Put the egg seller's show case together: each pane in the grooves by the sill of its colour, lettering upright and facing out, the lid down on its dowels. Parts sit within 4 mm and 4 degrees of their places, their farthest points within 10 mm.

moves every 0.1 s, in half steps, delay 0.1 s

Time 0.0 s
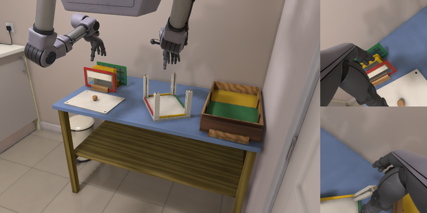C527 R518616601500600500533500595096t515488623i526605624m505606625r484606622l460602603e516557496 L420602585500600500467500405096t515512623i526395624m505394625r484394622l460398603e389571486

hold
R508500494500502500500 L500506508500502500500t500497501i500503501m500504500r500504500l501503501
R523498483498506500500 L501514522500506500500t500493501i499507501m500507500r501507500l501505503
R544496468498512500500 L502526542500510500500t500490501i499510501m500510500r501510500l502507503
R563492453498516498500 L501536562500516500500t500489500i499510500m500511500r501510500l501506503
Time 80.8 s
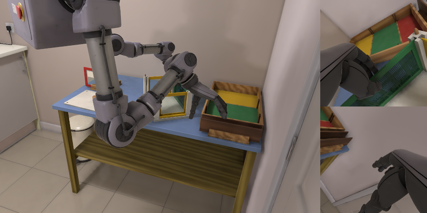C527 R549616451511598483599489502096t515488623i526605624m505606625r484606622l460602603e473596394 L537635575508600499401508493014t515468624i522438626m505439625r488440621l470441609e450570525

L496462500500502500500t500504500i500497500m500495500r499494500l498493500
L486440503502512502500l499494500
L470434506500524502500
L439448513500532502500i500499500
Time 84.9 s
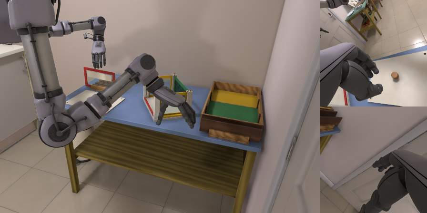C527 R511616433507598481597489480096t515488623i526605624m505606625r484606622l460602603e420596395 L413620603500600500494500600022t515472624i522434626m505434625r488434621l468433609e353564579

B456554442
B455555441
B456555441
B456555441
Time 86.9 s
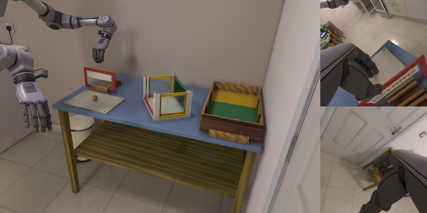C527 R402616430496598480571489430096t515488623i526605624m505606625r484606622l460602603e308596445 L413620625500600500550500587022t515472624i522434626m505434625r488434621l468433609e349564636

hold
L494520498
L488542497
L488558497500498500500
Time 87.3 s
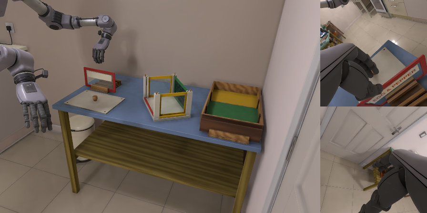C527 R402616430496598480571489430096t515488623i526605624m505606625r484606622l460602603e308596445 L412623625500600500549500587022t515472624i522434626m505434625r488434621l468433609e348566635

L492564500t500499500i500502500m500502500r500501500l500501500
L496556498500500500500t500498500m500501500r500503500l501504500
L500540498t501489497i500506498m500503499
L502520500t500498500i500502500m500502500r500501500l500502500
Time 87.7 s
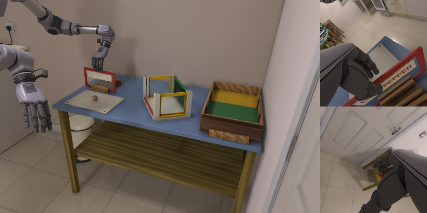C527 R402616430496598480571489430096t515488623i526605624m505606625r484606622l460602603e308596445 L410635625500600500549500587019t515470624i522436625m505435625r488435621l468435609e349572629

L500506500t500495499i500503499m500502499r500501500l500501500
Lt501491497i500506498m500503499
Lt500503501i500499500m500499500
Lt500498500i500501500m500501500
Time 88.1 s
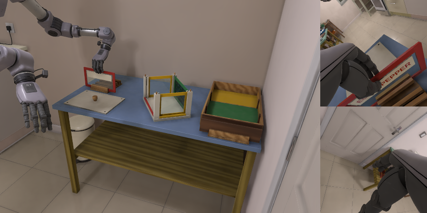C527 R402616430496598480571489430096t515488623i526605624m505606625r484606622l460602603e308596445 L410637625500600500549500587006t516461622i521442624m505438624r488437621l468437609e349572628

Lt500498500i500501500m500501500
Lt501485495i499508498m500505499r501506500l501505500
Lt499503502i500499501m500501501r500502500l501503500
Lt499508502i500495501m500503501r500504500l501504500
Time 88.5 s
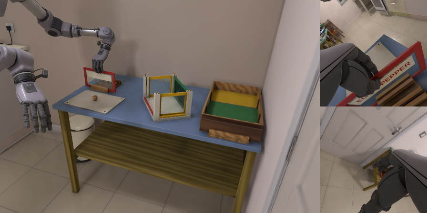C527 R402616430496598480571489430096t515488623i526605624m505606625r484606622l460602603e308596445 L410637625500600500549500587002t516459622i521442624m505441624r488440621l469439609e349572628

Lm500503501r500504500l501504500
Lm500504501l501504500
Lm500505500r500504500l501505500
Li500498501m500505500r500504500l501505500
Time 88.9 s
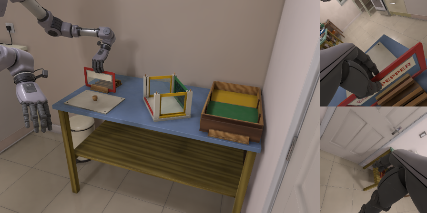C527 R402616430496598480571489430096t515488623i526605624m505606625r484606622l460602603e308596445 L410637625500600500549500587012t515467624i522437625m505444626r488444621l470444609e349572628

Lt501493499i500502500m500502499r500502500l500501500
Lt502478493i499511497m500505497
Lt500498501i500503500m500502500r500502500l500501500
Lt500505501i500503501m500500501r500503500
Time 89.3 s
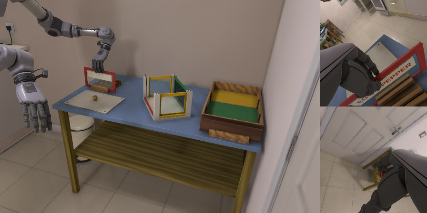C527 R402616430496598480571489430096t515488623i526605624m505606625r484606622l460602603e308596445 L410637625500600500549500587001t515460623i521443624m505446625r489446621l470446609e349572628

Lt500497499i500499500m500502499r500501500l500501500
Lt502478491i499509496m500504497r500503499
Lt504464482i499517492m500511494r500504498l500501500
Lt505465481i499517492m500514493r500506497
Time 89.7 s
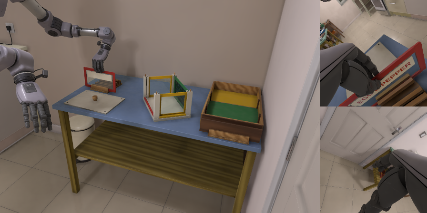C527 R402616430496598480571489430096t515488623i526605624m505606625r484606622l460602603e308596445 L410637625500600500549500587000t515460623i521444624m505446625r489448622l471447609e349572628

L500498500t505467482i499516493r501507497
hold
hold
L500490500
L500474500
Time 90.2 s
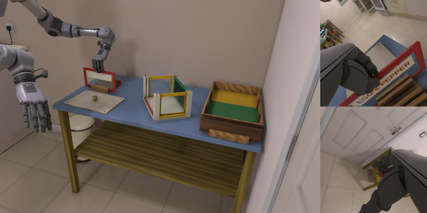C527 R402616430496598480571489430096t515488623i526605624m505606625r484606622l460602603e308596445 L410637625500600500549500587000t515459623i521445624m505447626r489448621l471448609e349572629

L502450502
L500426502
L500408502
L500396500i499518492
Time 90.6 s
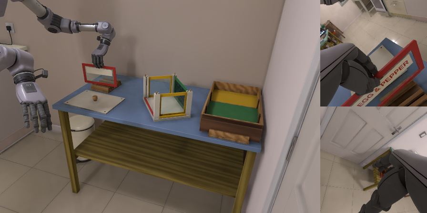C527 R402616430496598481571489430096t515488623i526605624m505606625r484606622l460602603e308596445 L410624625500600500549500587000t516459623i521444624m505447625r489450621l471448609e346563638

L500396500498496500500
L502410500498488500500
L504426498500480502500
L506446494498470502500
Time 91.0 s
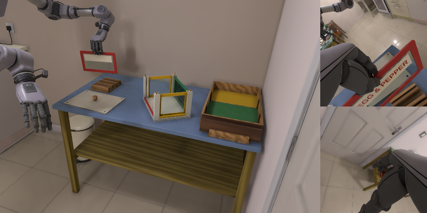C527 R402616430496598481571489430096t515488623i526605624m505606625r484606622l460602603e308596445 L410604625500600501544499590000t516459623i521444624m505447625r489450621l471448609e345545649

L510462493498464500500
L517470491498462500500
L523476487498462500500
L525478483500460498500
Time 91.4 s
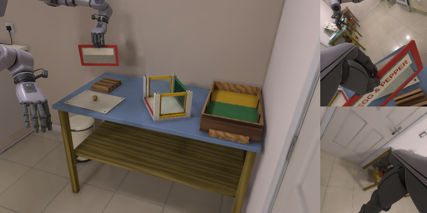C527 R402616430496598481571489430096t515488623i526605624m505606625r484606622l460602603e308596445 L413596623499600500519500598000t516459623i521444624m505447625r489450621l471448609e343530655

L527482483500462498500
L531486482500462500500
L535492478498462500500
L537494476498464498500
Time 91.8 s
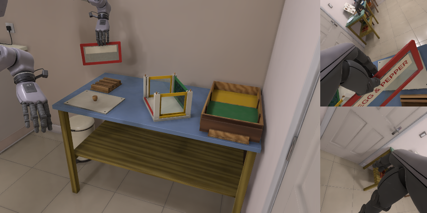C527 R402616430496598480571489430096t515488623i526605624m505606625r484606622l460602603e308596445 L419592619499600500490500600000t516459623i521444624m505447625r489450621l471448609e344522656

L539498474500462498500
L542500472500462500500
L542500470500462500500
L542498472500464498500
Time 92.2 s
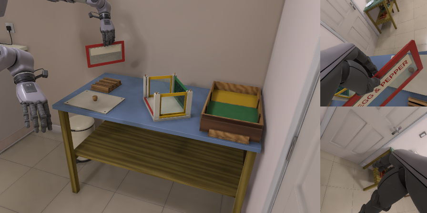C527 R402616430496598480571489430096t515488623i526605624m505606625r484606622l460602603e308596445 L428592613499600500463500593000t516459623i521444624m505447625r489450621l471448609e343535653

L544498472500462498500t504469483i499519491
L542500472500462498500
L542500472500462500500
L542500472500462500500
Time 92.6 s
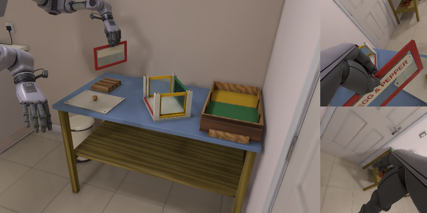C527 R402616430496598480571489430096t515488623i526605624m505606625r484606622l460602603e308596445 L437591607500600500438500579000t516459623i521444624m505447625r489450621l471448609e346552645

L542500470500462500500
L542500470502462498500
L542500472502462498500
L540500472502464500500
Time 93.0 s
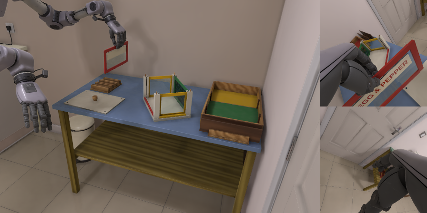C527 R402616430496598480571489430096t515488623i526605624m505606625r484606622l460602603e308596445 L446591601500600500418500558000t516459623i521444624m505447625r489450621l471448609e352570630

L540500472500464500500
L540500472500464500500
L541502474502462500500
L542500472502462500500
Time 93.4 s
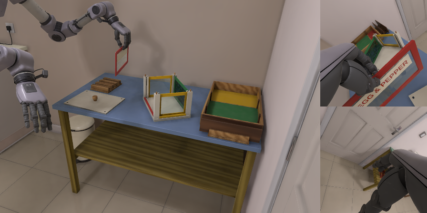C527 R402616430496598480571489430096t515488623i526605624m505606625r484606622l460602603e308596445 L455591595500600499406500533000t516459623i521444624m505447625r489450621l471448609e362580609

L542500472502462500500
L540500472502462500500
L540502472502464500500
L539502474502464500500
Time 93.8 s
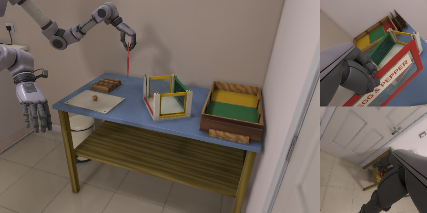C527 R402616430496598480571489430096t515488623i526605624m505606625r484606622l460602603e308596445 L464591589500600500400500505000t516459623i521444624m505447625r489450621l471448609e371583589

L533502478502470500500
L525500483502478500500
L515500491500486500500
hold
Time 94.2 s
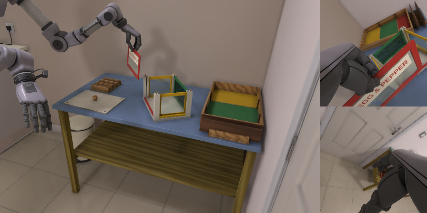C527 R402616430496598480571489430096t515488623i526605624m505606625r484606622l460602603e308596445 L470591585500600500401500485000t516459623i521444624m505447625r489450621l471448609e375582578

hold
hold
B503498500
B513492500
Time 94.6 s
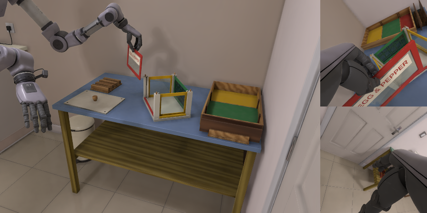C527 R402616430496598480571489430096t515488623i526605624m505606625r484606622l460602603e309596444 L471592585500600500401500483000t516459623i521444624m505447625r489450621l471448609e376582578

B527484500
B538477500
Li498520490r500503499 B544473500
B545472501
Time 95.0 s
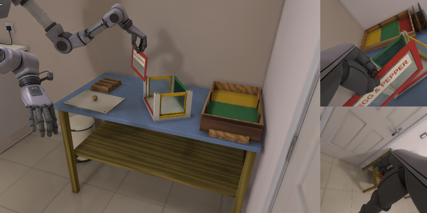C527 R413616421496598480571489430096t515488623i526605624m505606625r484606622l460602603e322596434 L482592576500600500401500483000t516459623i521444624m505447625r489450621l471448609e389582567

B540476501
B531482500
B517490500
Lt504470484r500505498
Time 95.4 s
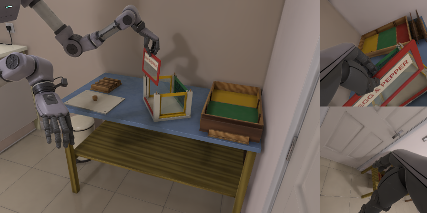C527 R428615409496598480571489430096t515488623i526605624m505606625r484606622l460602603e335596423 L497591564500600500401500483000t516459623i521444624m505447625r489450621l471448609e401582557

L496502504
hold
hold
hold
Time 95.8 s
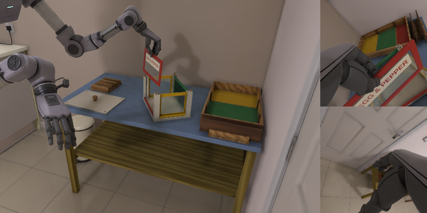C527 R428616410496598480571489430096t515488623i526605624m505606625r484606622l460602603e334596424 L496592564500600500401500483000t516459623i521444624m505448625r489451621l471448609e401582557

hold
L498502498502504498500
L496504496504508496500
L494506494504514494500
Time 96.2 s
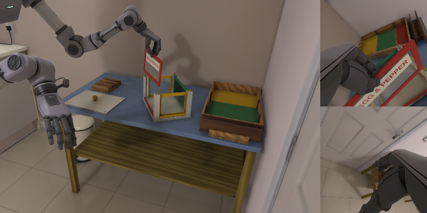C527 R428616410496598480571489430096t515488623i526605624m505606625r484606622l460602603e334596424 L496592564501600501401502486000t516459623i521444624m505448625r489451621l471448609e400582557

L494506492504518494500
L494506494504516494500
L494506496504510494500
L496516498
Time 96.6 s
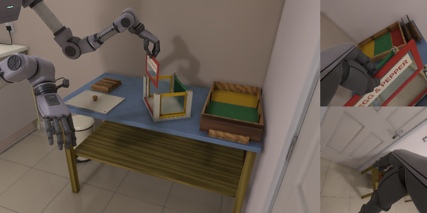C527 R428616410496598480571489430096t515488623i526605624m505606625r484606622l460602603e334596424 L495593563506600505400506497000t516459623i521444624m505448625r489451621l471448609e396585558

L500528498500502500500
L500530500
L500524500
L500518496
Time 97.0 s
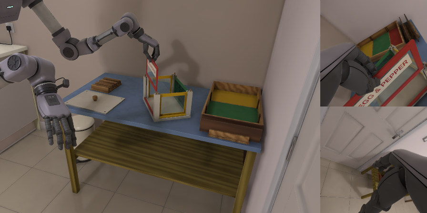C527 R428616410496598480571489430096t515488623i526605624m505606625r484606622l460602603e334596424 L495599562506600505400506498000t516459623i521444624m505448625r489451621l471448609e394586558

L503512490
L502510494
L500510502498500500500
L498514506496500498500
